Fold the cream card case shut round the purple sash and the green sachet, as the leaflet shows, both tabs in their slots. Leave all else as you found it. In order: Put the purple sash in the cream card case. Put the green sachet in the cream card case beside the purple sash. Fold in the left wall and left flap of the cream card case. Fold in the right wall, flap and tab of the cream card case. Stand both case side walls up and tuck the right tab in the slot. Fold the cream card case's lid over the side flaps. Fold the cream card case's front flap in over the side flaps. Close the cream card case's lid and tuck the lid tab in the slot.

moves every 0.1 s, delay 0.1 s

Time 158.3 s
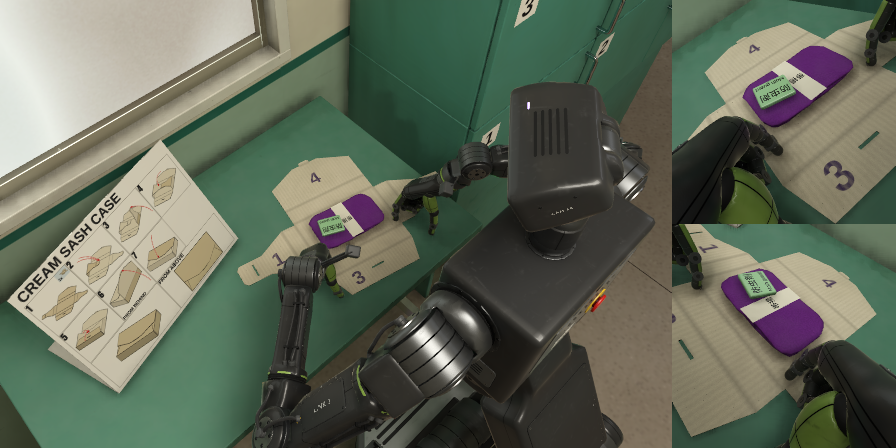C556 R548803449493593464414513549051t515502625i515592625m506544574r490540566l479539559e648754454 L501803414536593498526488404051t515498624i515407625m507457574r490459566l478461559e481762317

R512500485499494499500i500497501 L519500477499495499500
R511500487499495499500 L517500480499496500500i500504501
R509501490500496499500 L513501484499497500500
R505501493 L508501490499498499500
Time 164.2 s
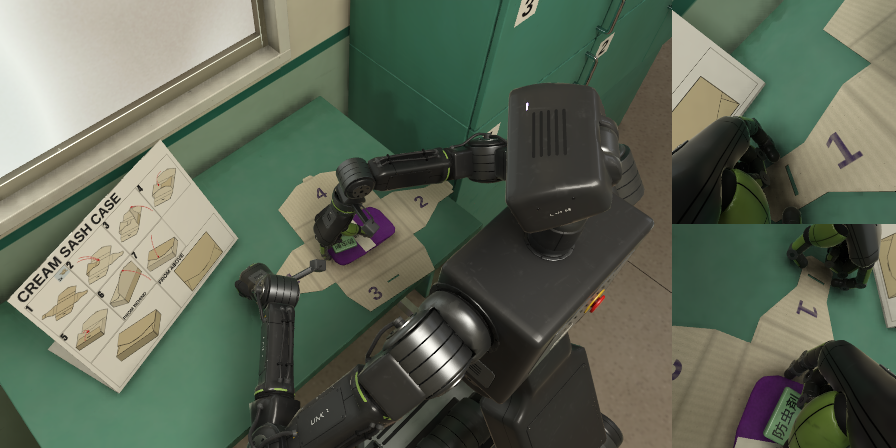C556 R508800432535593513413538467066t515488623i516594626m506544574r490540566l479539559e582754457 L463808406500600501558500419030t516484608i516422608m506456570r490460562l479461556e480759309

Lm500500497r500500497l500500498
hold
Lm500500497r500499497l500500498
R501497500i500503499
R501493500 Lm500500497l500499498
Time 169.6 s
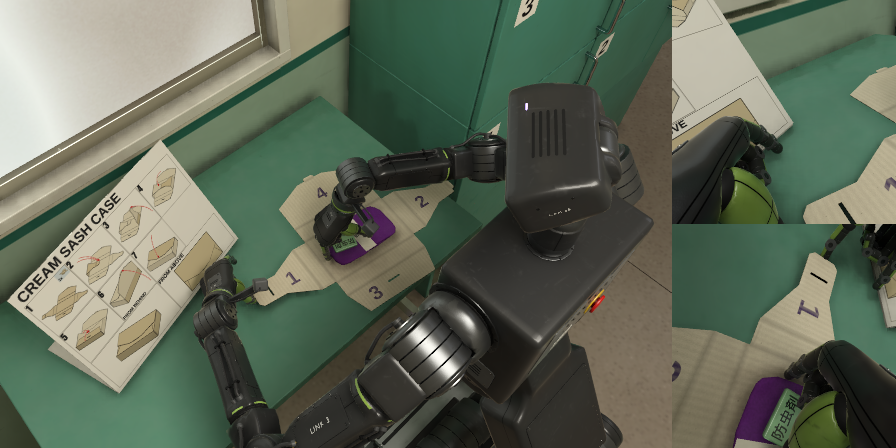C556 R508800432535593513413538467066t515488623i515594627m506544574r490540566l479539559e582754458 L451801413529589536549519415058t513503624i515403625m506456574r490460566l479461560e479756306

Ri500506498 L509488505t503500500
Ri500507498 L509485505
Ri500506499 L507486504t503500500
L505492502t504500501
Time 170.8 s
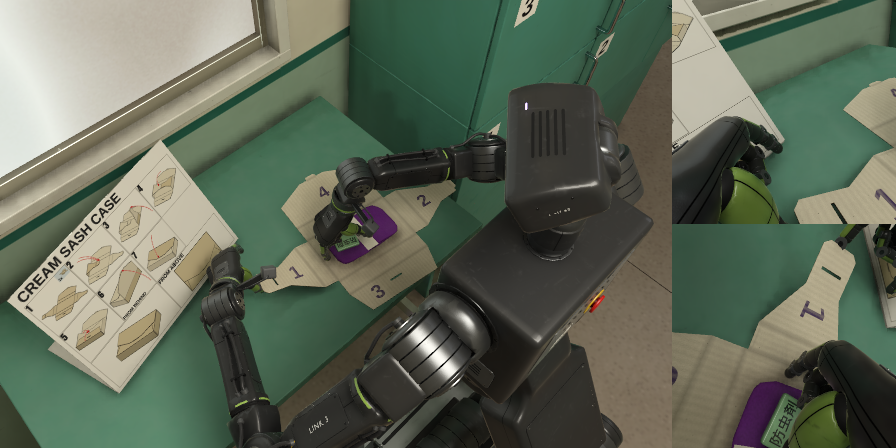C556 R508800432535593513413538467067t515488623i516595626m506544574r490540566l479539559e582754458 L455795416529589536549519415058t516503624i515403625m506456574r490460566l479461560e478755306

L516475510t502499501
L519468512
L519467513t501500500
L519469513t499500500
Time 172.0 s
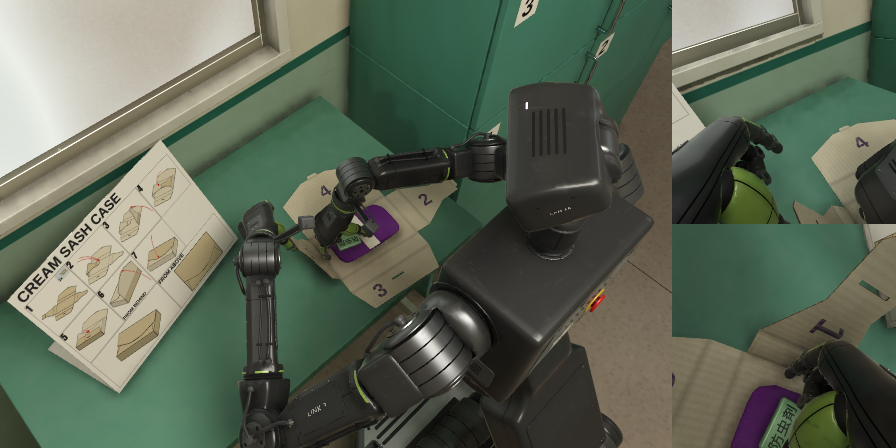C556 R508800432535593513413538467067t515488623i516595626m506544574r490540566l479539559e582754457 L473772428529589537549519415058t515503625i515403625m506456574r490460566l479461560e477758317

hold
Ri500502500
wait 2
R506491502497500507500 L498503498
R510485503495501513500i500503499 L495507496
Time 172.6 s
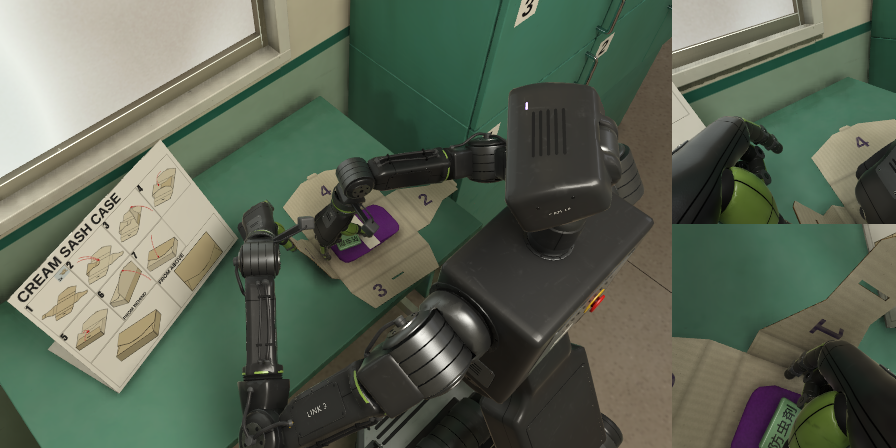C556 R508800432534593512413536467067t515488623i515595626m506544574r490540566l479539559e582754457 L472773428529588537549519415058t515503625i515403625m506456574r490460566l479461560e477758317

R502492499497501510500i500507498 L495508495
R492504493i500508498 L495508494
R492512493i500507498 L493509494
R497515497 L493509494
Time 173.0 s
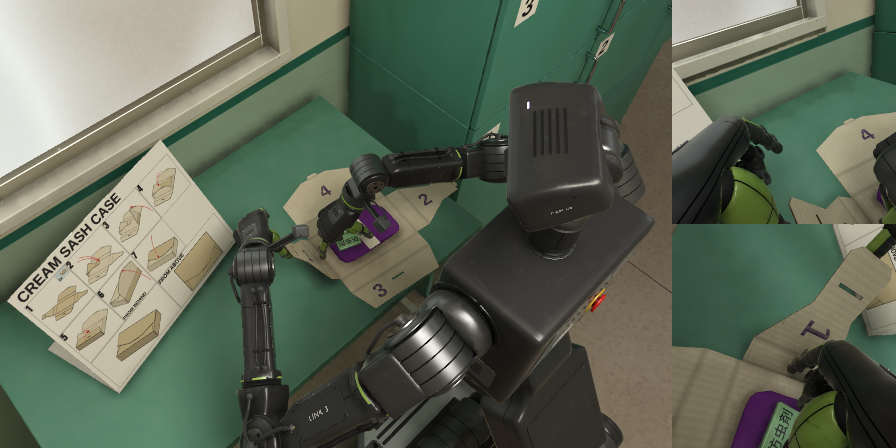C556 R507798431523597508409524467071t515488623i515603624m506544574r490540566l479539559e588756459 L469777425529589537549519415058t515503625i515403625m506456574r490460566l479461560e477757314

R501510499i500503499 L494509495
R502504500500500500500 L495507496
L498504498
L500501499
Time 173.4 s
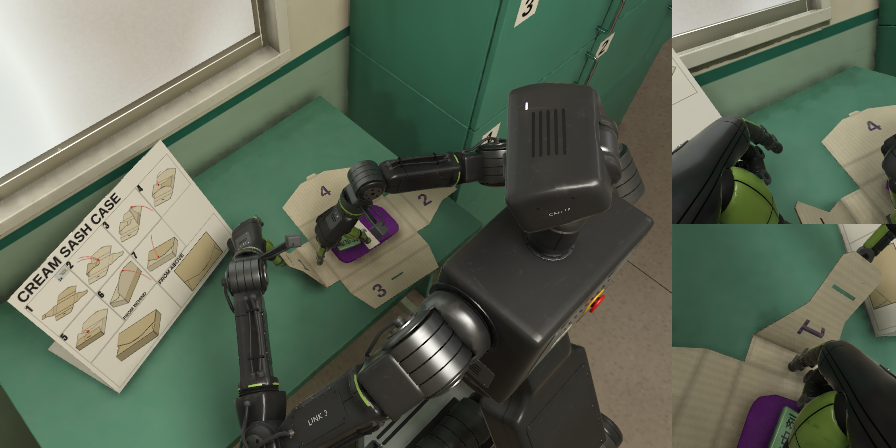C556 R506802430523597508409524466072t515488623i515605624m506544574r490540566l479539559e588757457 L466781423529589537549519415058t515503625i515403625m506456574r490460566l479461560e478757311

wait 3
Ri500501499
Ri500499500
Ri500498500 L505496503
R501501500i500497501 L516489510
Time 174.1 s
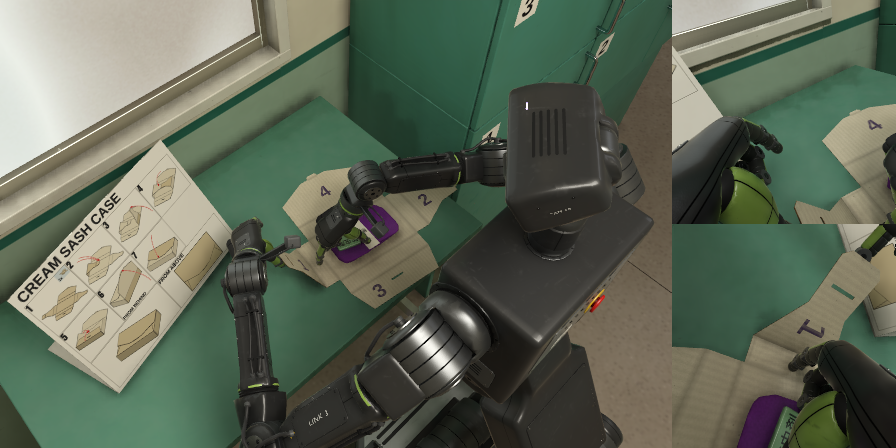C556 R506802430522597508409524466072t515488623i515605623m506544574r490540566l479539559e588758457 L466781423529589537549519415058t515503625i515403625m506456574r490460566l479461560e478757311

R501501500i500495501 L525483517
Ri500494502 L529485520
Ri500493502 L528490519
Ri500492502 L524494516
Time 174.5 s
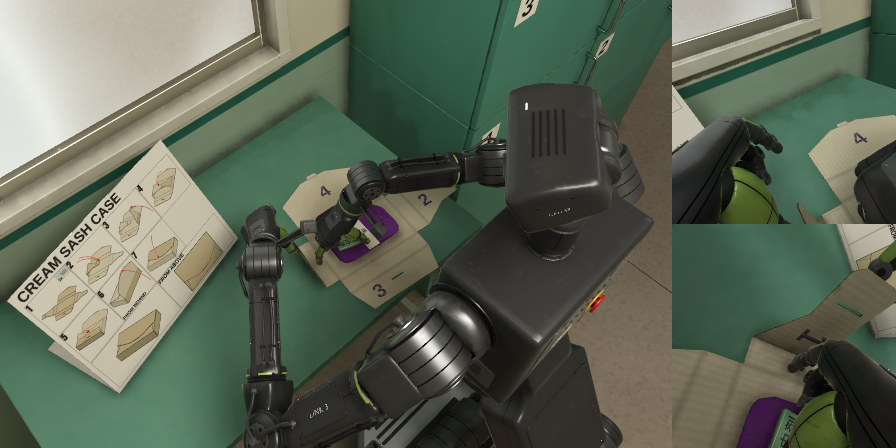C556 R506802430522597508409523466071t515488623i515603624m506544574r490540566l479539559e588758457 L475776430529588537549519415058t515503625i515403625m506456574r490460566l479461560e479760318

Ri500491502 L519496512
Ri500492502 L511498506
Ri500493502
hold
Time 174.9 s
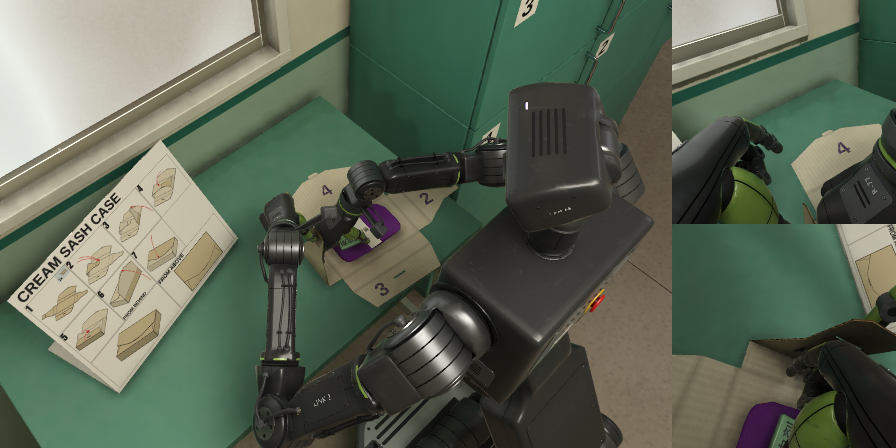C556 R506802430522597508409523466068t515488623i515597625m506544574r490540566l479539559e588758457 L483775435529589537550519415058t515503625i515403625m506456574r490460566l479461560e481763324

hold
Ri501495501
Ri501496501
hold
Ri501497500
Ri501498500 L492500493
L478502483
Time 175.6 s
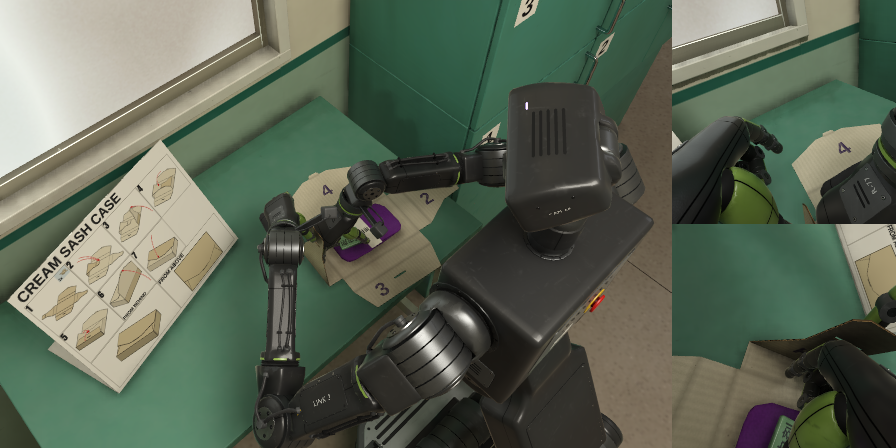C556 R506802430522597508409523466067t515488623i515596626m506544574r490540566l479539559e588758457 L483774435529588537549519415058t515503625i515403625m506456574r490460566l479461560e481763324

R505497502 L470505477
R509489504 L468507476
R512477506 L472498479
R513466508i500508499 L479483484
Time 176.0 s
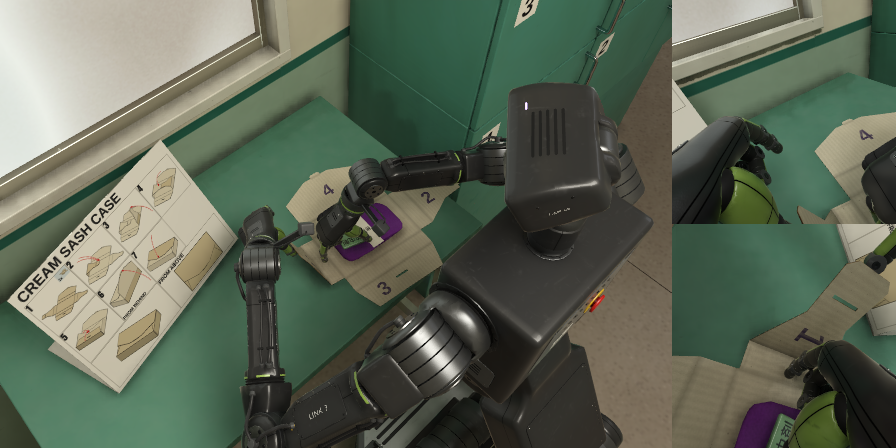C556 R507800431523597508409524466067t515488623i516594626m506544574r490540566l479539559e589757458 L470777426529588537549519415058t515503625i515403625m506456574r490460566l479461560e478758314

R510471507i499510498 L488480491
R506487503i499509497 L496489496
hold
hold
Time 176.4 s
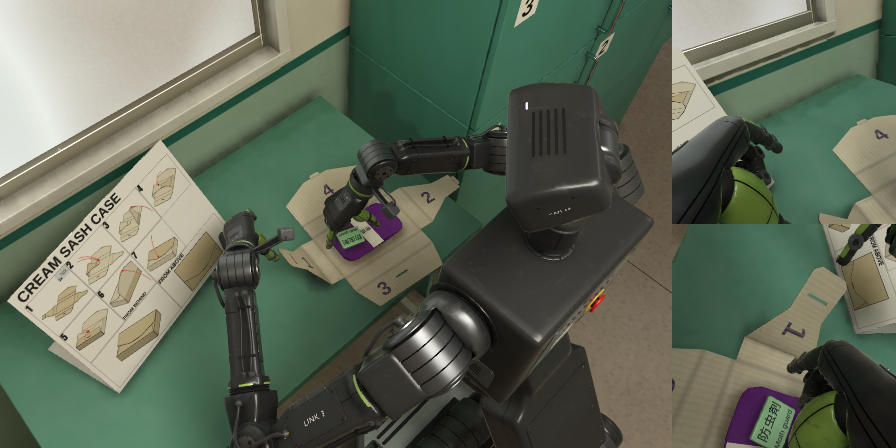C556 R511790434523597508409524466071t515488623i515603625m506544574r490540566l479539559e591754462 L464771421529588537549519415058t515503625i515403625m506456574r490460566l479461560e474753310

hold
R501499500
hold
R502499501
R502499502 L502499500
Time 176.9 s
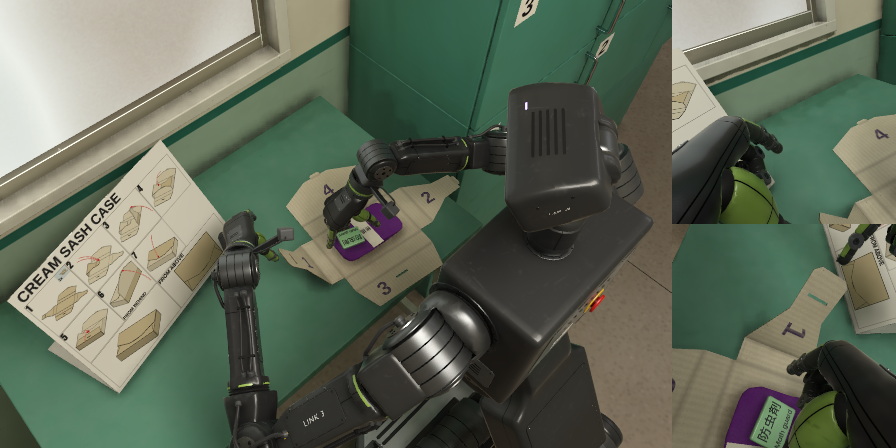C556 R511790434523597508409525466070t515488623i515601625m506544574r490540566l479539559e591754462 L464771421529588537549519415058t515503625i515403625m506456574r490460566l479461560e474753310

hold
hold
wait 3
R517498510500509507500t500504501i500499500 L515485508t500503500i499498500
R533497520500519513500t500516501i500489500 L528473515499501501500t501509498i500491498
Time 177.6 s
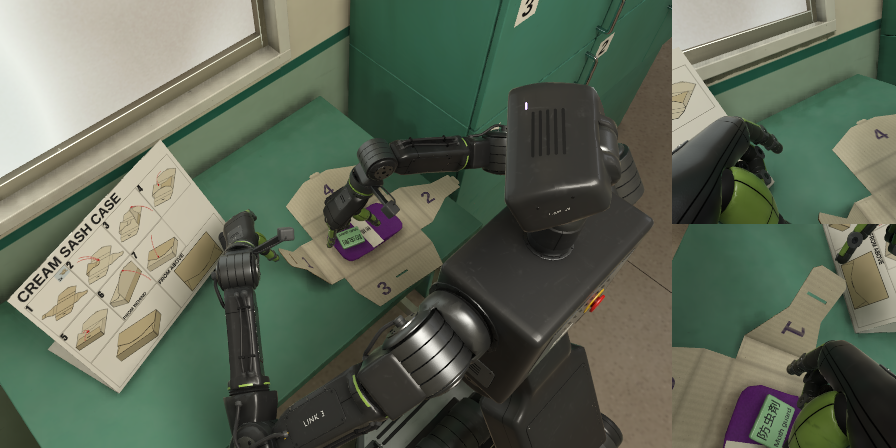C556 R511790434523597508409525466070t515488623i515601625m506544574r490540566l479539559e591754462 L464771421529588537549519415058t515503625i515403625m506456574r490460566l479461560e474753310

R542497524500522515500t500517498 L536479518496508504500
R541497524500522515500t500514495 L538493517494517508500i500494499
R538497523500522515500t500508493i500492488 L538502516493522509500i500498500
R537498522500522515500t500504495i500495493 L537506515492523510500t500501500
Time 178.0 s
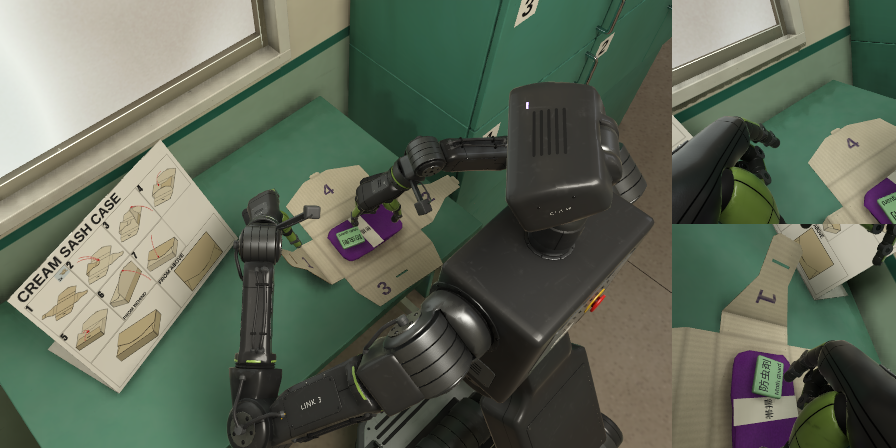C556 R526789444504600504400504497047t515505622i515590625m506544574r490540566l479539559e619756463 L478764428527592529537517409071t515511623i515394623m506456574r490460566l479461560e472753321

R538498522500522515500t500503494i500496492 L538507514492524510500
R538498522500522515500t500504497i500500501 L540507514492525510500
R538498522500522515500t500509497i501493500m500500498r500500498l500500498 L540507514491525511500
R538498522501522515500t498500499i500499498m500500501r500500501l501500500 L539507514491524511500
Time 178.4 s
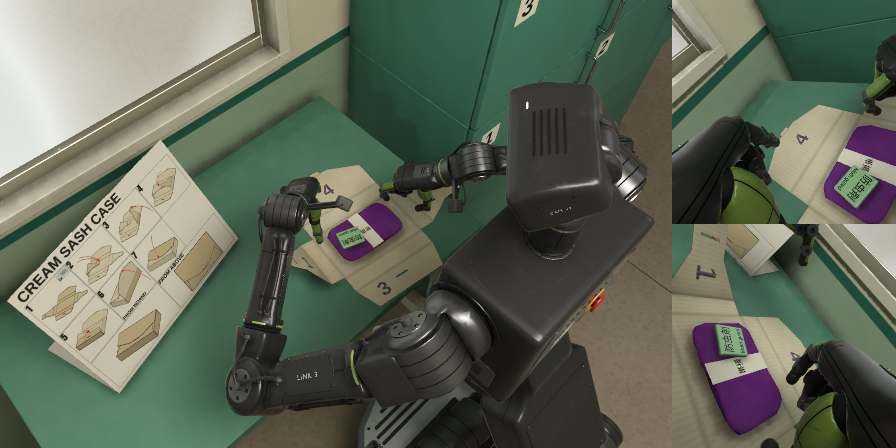C556 R542788454482598506406481530038t516511615i515584617m506544574r490540566l479539559e648752457 L495768434519598508499508400072t515513623i515394624m506456574r490460566l479461560e471751337

R537498521501521514500t500498499i500500496r500500501e545482471 L539507514492523510500
R535499520500520514500l500500501 L538508513493523510500
R533503521500519513500 L538508513492524510500
R533509522500517510500t500499500 L538509513492524510500
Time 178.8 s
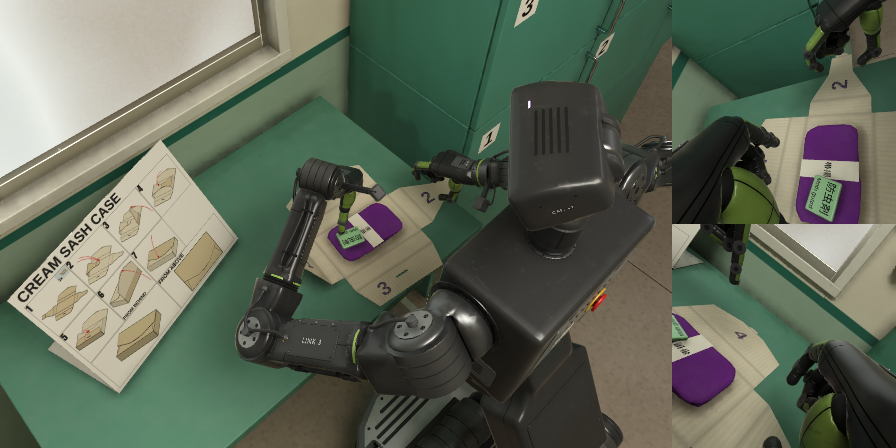C556 R557786464464592515427462557036t515512613i515582614m506544575r490540566l479539559e669744444 L511772440502600490463492407072t515512623i515394624m506456574r490460566l479461560e474748357

R531517524501511506500 L533515511494519508500
R527525524 L527522510496514506500
R519528520 L520530508498507503500
R512528515 L513537507
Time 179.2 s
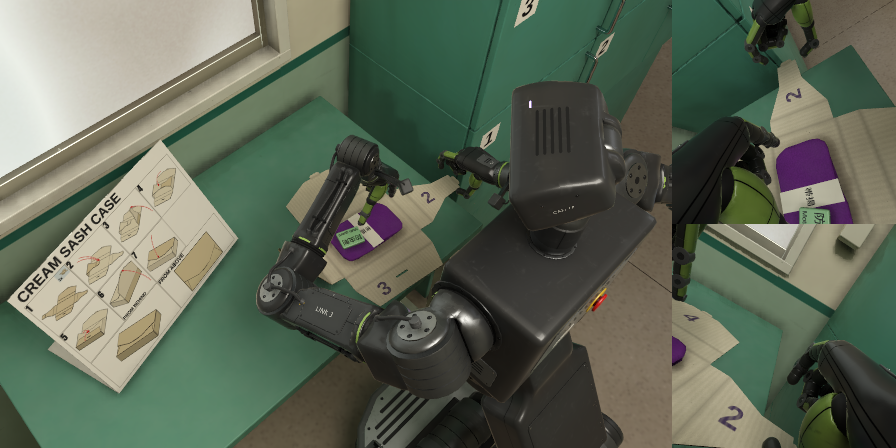C556 R570794474458588521441455567037t515511613i515582614m506544575r490540566l478539559e676745429 L526779446485597482440477424072t515512623i515394624m506456574r490460566l479461560e482745373

R506528508 L510540505
R502527501 L509537504
R500517499 L506528503
L502519501
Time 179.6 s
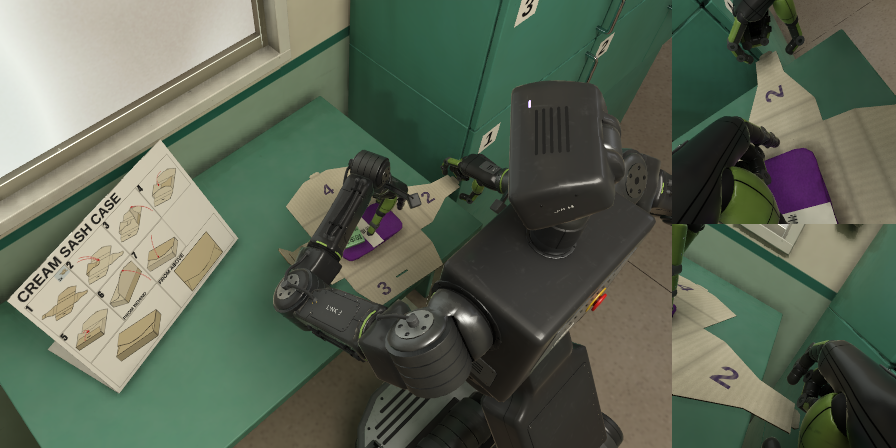C556 R573806479458588521441455567037t515511613i515582614m506544575r490540566l478539559e674751423 L531796449485597481439475425072t515512623i515394624m506456574r490460566l479461560e489751374

L500509499
hold
hold
hold
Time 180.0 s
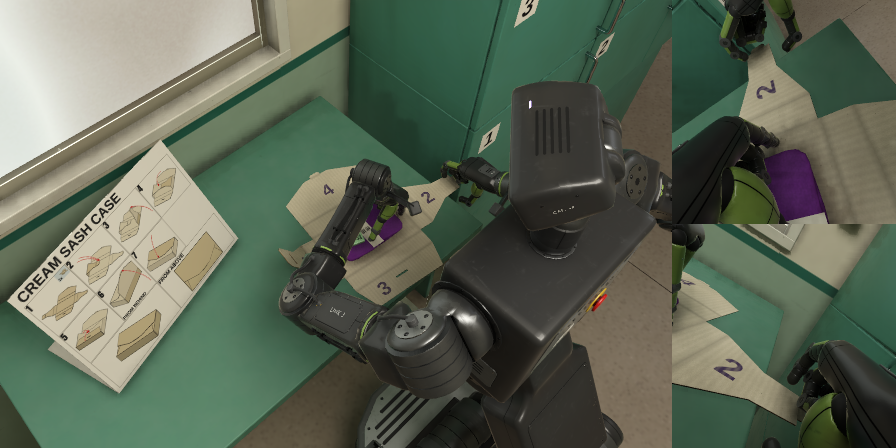C556 R574808479458588522441455567037t515511613i515582614m506544575r490540566l478539559e673752423 L531801449485597482439476425072t515512623i515394624m506456574r490460566l479461560e490753374

hold
R499499499
R499499498
Re501497505
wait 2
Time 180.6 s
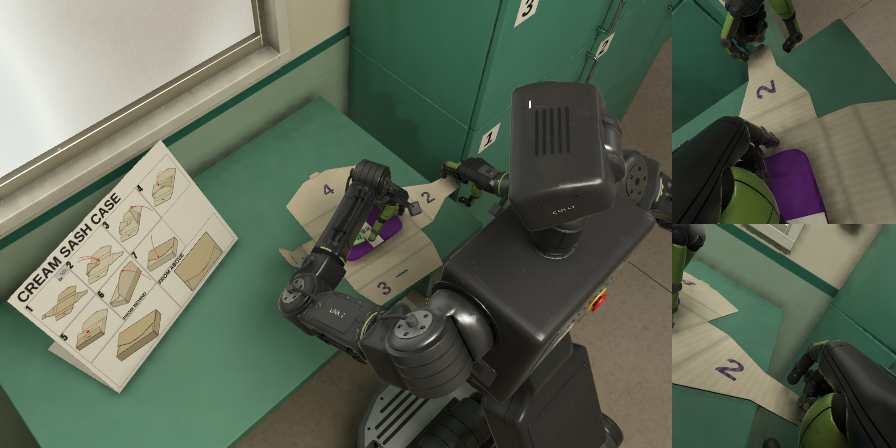C556 R573808479458588522441455568037t515511613i515582614m506544575r490540566l478539559e673751423 L531801449485597482439476425072t515512623i515394624m506456574r490460566l479461560e490753373

hold
R493499509 L500501499
R487498518
R488493517499499500500
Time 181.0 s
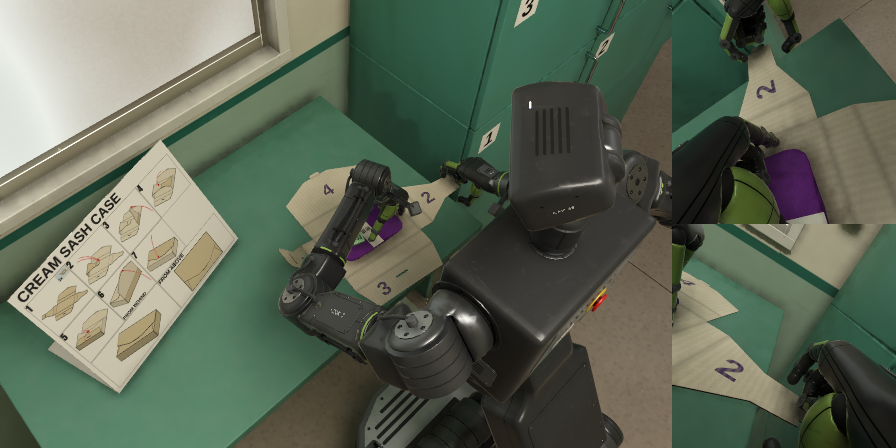C556 R572808480458588522441455567037t515511613i515582614m506544575r490540566l478539559e672751426 L531801449485597482439476425072t515512623i515394624m506456574r490460566l479461560e490753373

R491486511498498501500 Li501501500
R495476505497496502500
R496468500496494504500
R494465496495493504500
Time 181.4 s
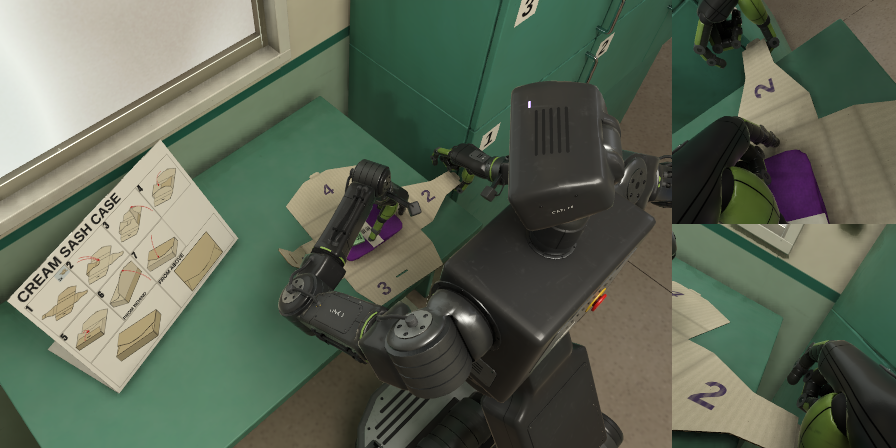C556 R568802486456588518440456567037t515511613i515582614m506544575r490540566l478539559e671746437 L531801450485597482438477425072t515512623i515395624m506456574r490460566l479461560e490753373

R490466494494492504500
R486468493493491502500
R483470491493491501500
R480472488493491500500
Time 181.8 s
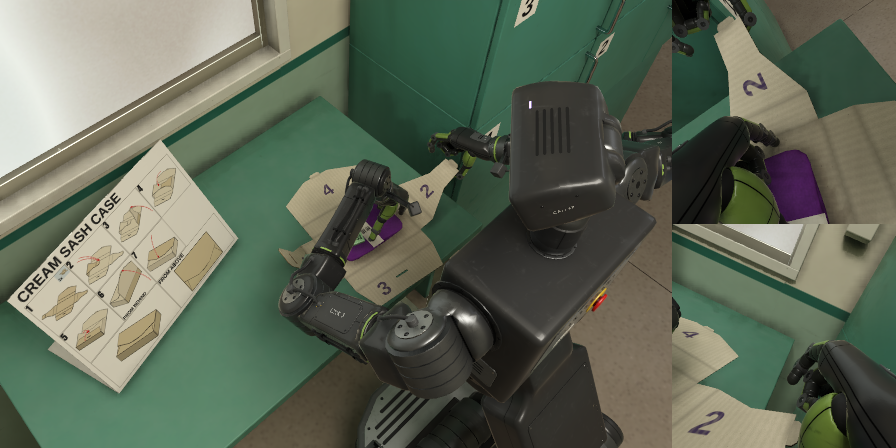C556 R564788484450586504434459563038t515510613i515582614m506544575r490540566l478539559e673731449 L531801450485597482439477425072t515512623i515394623m506456574r490460566l479461560e490753373

R479475487494491499500
R480478488495493498500 Li500501500
R480481488495494498500e489495513 Li500503501
R485486490497495498500 Li500504501
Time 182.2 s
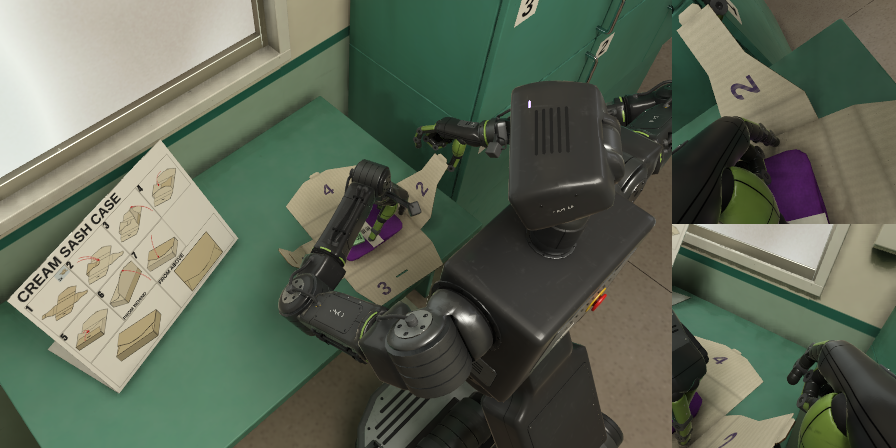C556 R555778478452587489426466558038t515510613i515582614m506544575r490540566l478539559e667719461 L531801450485597482439477425072t515512623i516394623m506456574r490460566l479461560e490753373

R493493494 Li500506502
Li500507502
R500499498 Li500509503
Li500510503
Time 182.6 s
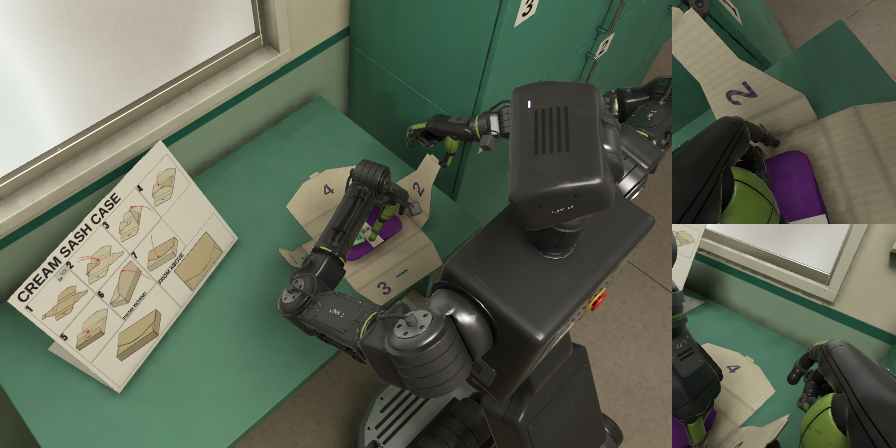C556 R551774476454587485423469556038t515510613i515582614m506544575r490540566l478539559e665720463 L532801450485597482438477425071t515512623i515395624m506456574r490460566l479461560e490753373

Li500510502
hold
Li501507501
R501500499 L499499498
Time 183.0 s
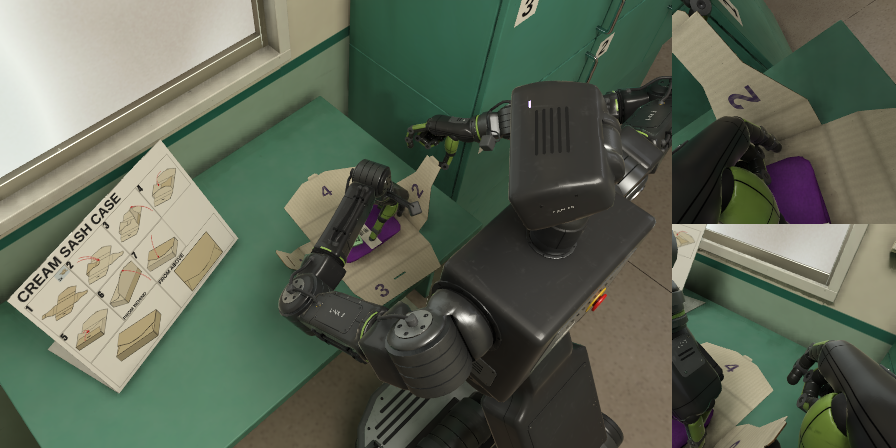C556 R551774476454587485423469556038t515510613i515582614m506544575r490540566l478539559e665720463 L532801450485597483438477425068t515512623i515402625m506456574r490460566l479461560e490753373

R503504501499500499500 L500488498
R505508503 L503480500i501504501
R506509504499501499500 L509488505i500492499
R506510504499501498500 L513504508i499488498
